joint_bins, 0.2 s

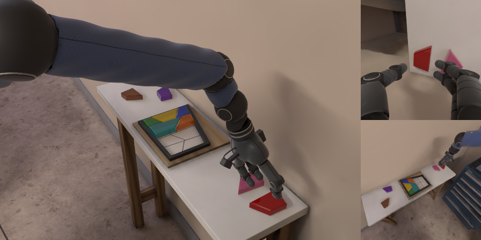R joints 34 129 -68 101 -49 5 28, 249 -1052 81, 8 -37 -93, 64 73 -24, 66, tips 0 -45 176, 15 44 178, -15 43 178. Torso joints 601. Base. Camera -515 -1110 820, 76 29 -58, 33 -94 -3

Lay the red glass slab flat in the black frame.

128 128 128 126 129 131 125 110 128 128 128 128 128 128 128 128 128 128 128 128 128
